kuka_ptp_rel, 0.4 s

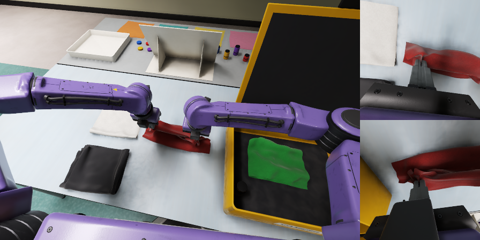R joints 87 25 82 108 -78 -98 -58, 456 -24 81, 22 -2 -98, 12 99 0, 2. L joints 114 45 54 118 -75 -71 -96, 478 160 95, 22 -3 -98, -12 -99 0, 2. Torso joints 677. Base. Head 6 54. Camera 123 7 643, 58 6 -81, 10 -100 0

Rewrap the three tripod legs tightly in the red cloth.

R: PTP_REL {A1 -0.04, A2 0.17, A3 -1.37, A4 3.02, A5 -2.35, A6 0.54, A7 3.11}
R: GRIP(3.6)
L: PTP_REL {A1 -0.21, A2 1.76, A3 -0.84, A4 4.14, A5 -4.02, A6 0.01, A7 3.69}
L: GRIP(1.2)
